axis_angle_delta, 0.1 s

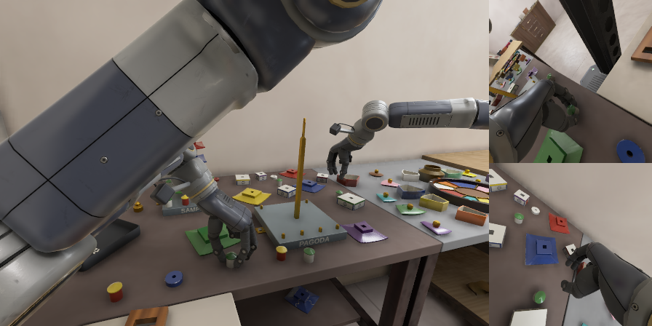R 524 -208 67, 0 0 -100, 100 -7 0, 31, tips 15 24 124, 24 70 125, 6 70 125, -10 40 66, -22 39 60. L 258 233 20, 0 0 -100, 42 91 0, 16, tips 15 -30 125, 24 -61 126, 7 -63 125, -10 -40 66, -22 -39 60. Camera -125 319 334, 92 -27 -29, -28 -96 1

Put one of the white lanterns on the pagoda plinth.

right position: -0.5 0.2 0.1; rotation: 0.03 0.00 1.00 8.9; gripper: 3.1; thumb: 0.0 0.0 0.0; index: 0.0 0.0 0.0; middle: 0.0 0.0 0.0; ring: 0.0 0.0 -0.1; little: 0.0 0.0 0.1
left position: 0.0 0.0 0.0; gripper: 0.0; thumb: 0.0 -0.2 0.0; index: 0.0 0.3 0.0; middle: 0.0 0.5 0.0; little: 0.0 0.0 0.0
